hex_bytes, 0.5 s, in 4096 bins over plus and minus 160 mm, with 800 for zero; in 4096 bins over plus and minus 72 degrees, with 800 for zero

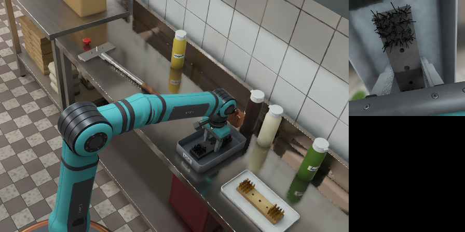R 263 1180 1064, 0 100 0, -62 0 78, 51. Camera 1210, 7 70 71, 100 -10 0

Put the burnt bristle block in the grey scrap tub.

80580184380080480065A
